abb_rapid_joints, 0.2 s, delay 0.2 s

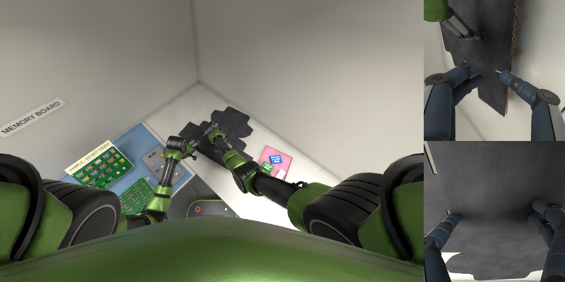R joints -27 21 55 -30 -102 -33, 528 -68 18, 17 -4 -98, 42 91 4, 103, tips 0 -61 145, 12 61 146, -12 58 146. L joints -10 -9 104 2 -93 -30, 474 100 100, 52 -44 -73, -56 47 -68, 20, tips 0 17 143, 12 -21 145, -12 -21 145. Torso joints 812. Base. Head 0 63. Camera 94 1 938, 45 0 -89, 0 -100 0
T_ROB_R: MoveAbsJ [-27.1,21.0,55.3,-29.5,-101.9,-33.5], vmax, fine, tool0;
T_ROB_R: g_MoveTo 103.4;
T_ROB_R: Set_thumb [0.0,-60.7,144.7];
T_ROB_R: Set_index [11.5,61.3,145.8];
T_ROB_R: Set_middle [-11.5,58.2,146.2];
T_ROB_L: MoveAbsJ [-9.9,-9.2,104.4,1.8,-92.6,-30.1], vmax, fine, tool0;
T_ROB_L: g_MoveTo 20.4;
T_ROB_L: Set_thumb [0.0,16.6,142.6];
T_ROB_L: Set_index [11.5,-20.9,144.9];
T_ROB_L: Set_middle [-11.5,-20.9,144.9];
Set_torso [812.3];
Set_base [0.0,0.0,0.0];
Set_head [-0.1,63.0];

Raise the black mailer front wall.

T_ROB_R: MoveAbsJ [-27.3,21.7,53.3,-30.0,-101.6,-32.8], vmax, fine, tool0;
T_ROB_R: g_MoveTo 88.2;
T_ROB_R: Set_thumb [0.0,-54.6,146.8];
T_ROB_R: Set_index [11.5,44.3,148.8];
T_ROB_L: MoveAbsJ [-13.9,-5.6,97.5,-2.3,-99.3,-17.0], vmax, fine, tool0;
T_ROB_L: g_MoveTo 21.9;
T_ROB_L: Set_thumb [0.0,19.7,145.8];
T_ROB_L: Set_index [11.5,-19.4,146.8];
T_ROB_L: Set_middle [-11.5,-19.4,146.8];
Set_base [0.0,-0.1,0.0];
Set_head [0.1,63.0];
